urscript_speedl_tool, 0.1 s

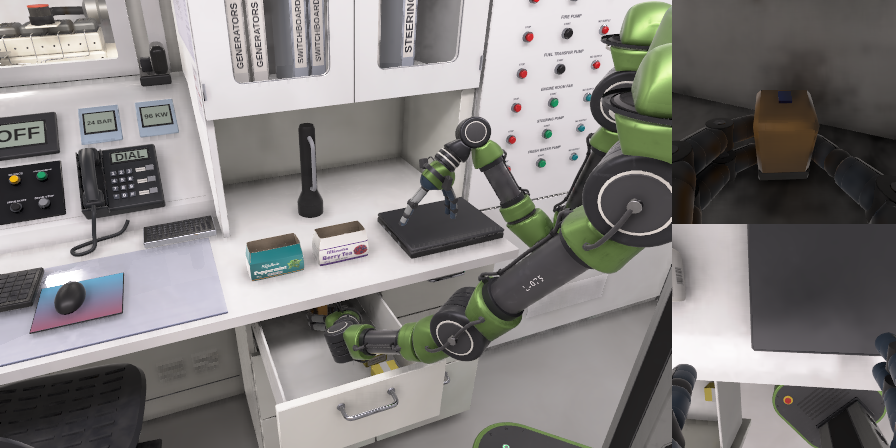R 224 606 1093, -13 99 7, 90 8 43, 126, tips 0 -75 146, 12 74 147, -12 74 147. L -60 876 1041, -54 38 76, 83 6 56, 31, tips 0 24 145, 12 -25 147, -12 -23 147. Camera 903, -1 50 87, 100 2 0

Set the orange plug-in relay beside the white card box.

speedl(in_tool([0.000, 0.000, 0.000, 0.00, 0.00, 0.00]), a=5) # right
rq_move(0) # right
set_thumb([0.000, 0.000, 0.000]) # right
set_index([0.000, 0.000, 0.000]) # right
set_middle([0.000, 0.000, 0.000]) # right
speedl(in_tool([-0.012, -0.036, -0.030, -0.19, 0.08, 0.37]), a=5) # left
rq_move(222) # left
set_thumb([0.000, 0.000, 0.000]) # left
set_index([0.000, 0.000, 0.000]) # left
set_middle([0.000, 0.000, 0.000]) # left
